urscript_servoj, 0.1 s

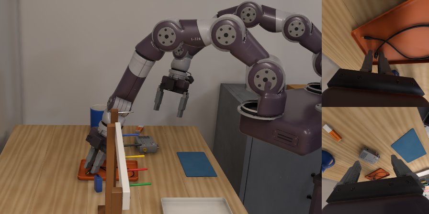R joints -31 50 17 66 25 43 -95, 485 136 138, -5 30 -95, -95 -30 -5, 88. L joints 34 47 38 71 115 -11 -44, 452 497 25, 18 33 -93, -93 -24 -26, 20. Torso joints 756. Camera -565 1201 652, 68 -66 -32, -68 -73 6
servoj([-0.5340, 0.8725, 0.2971, 1.1530, 0.4320, 0.7448, -1.6559]) # right
rq_move(17) # right
servoj([0.5875, 0.8260, 0.6548, 1.2357, 2.0048, -0.1918, -0.7713]) # left
rq_move(202) # left
set_torso([0.756])

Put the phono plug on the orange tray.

servoj([0.5873, 0.8252, 0.6516, 1.2394, 2.0067, -0.1922, -0.7731]) # left
